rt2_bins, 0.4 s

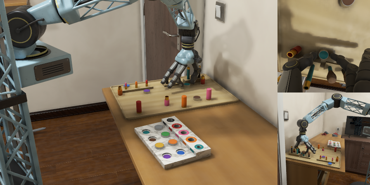R 804 -120 34, -1 0 -100, -98 21 1, 42, tips 0 -34 176, 30 123 158, 0 31 178, -30 125 157. Camera -374 -1220 690, 56 72 -41, 78 -63 -4

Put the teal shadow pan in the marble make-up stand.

0 128 128 125 128 128 128 211 128 132 128 128 128 128 128 123 128 128 128 128
